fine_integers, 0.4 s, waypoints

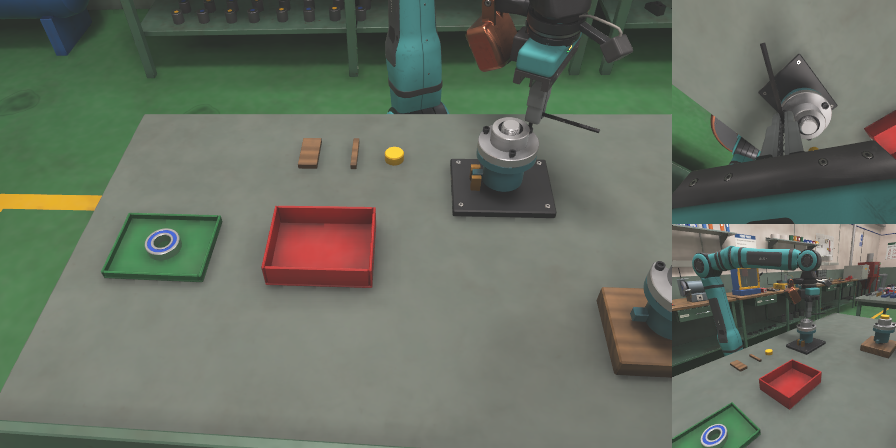R 456 182 138, -1 -1 -100, 91 -42 0, 4. Camera 1178 55 662, -67 -16 -73, -16 98 -7
45596,18213,13766,26391,16969,-146,425

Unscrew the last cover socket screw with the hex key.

45382,18222,13763,18885,24995,-104,39
